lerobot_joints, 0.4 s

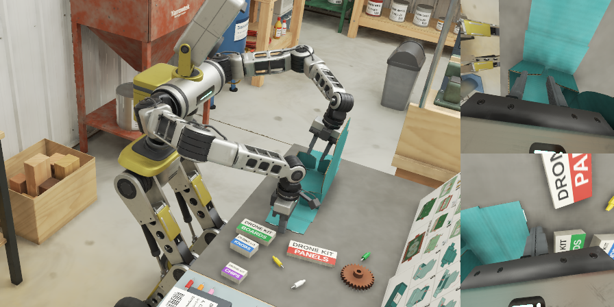R joints 108 36 -122 86 -74 70 -140, 503 -210 12, 1 -1 -100, 6 -100 1, 0. L joints 104 33 -108 82 -63 86 -43, 473 154 71, -20 -12 -97, 98 4 -21, 39. Torso joints 344. Base. Camera 842 -1420 1020, -34 78 -53, 89 45 9
{"right_j1.pos": 107.7, "right_j2.pos": 35.7, "right_j3.pos": -122.5, "right_j4.pos": 86.4, "right_j5.pos": -73.8, "right_j6.pos": 69.8, "right_j7.pos": -139.9, "right_grip.pos": 0, "left_j1.pos": 104.5, "left_j2.pos": 33.4, "left_j3.pos": -107.8, "left_j4.pos": 81.5, "left_j5.pos": -62.9, "left_j6.pos": 85.8, "left_j7.pos": -43.1, "left_grip.pos": 35, "t1.pos": 343.6, "forward.pos": 0.0, "left.pos": 0.0, "turn_left.pos": 0.0}

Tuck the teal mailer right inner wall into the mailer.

{"right_j1.pos": 107.2, "right_j2.pos": 34.2, "right_j3.pos": -122.1, "right_j4.pos": 85.6, "right_j5.pos": -73.5, "right_j6.pos": 70.0, "right_j7.pos": -139.3, "right_grip.pos": 5, "left_j1.pos": 103.6, "left_j2.pos": 33.2, "left_j3.pos": -108.3, "left_j4.pos": 81.1, "left_j5.pos": -63.5, "left_j6.pos": 85.0, "left_j7.pos": -43.5, "left_grip.pos": 37, "t1.pos": 342.7, "forward.pos": -0.1, "left.pos": 0.0, "turn_left.pos": 0.0}
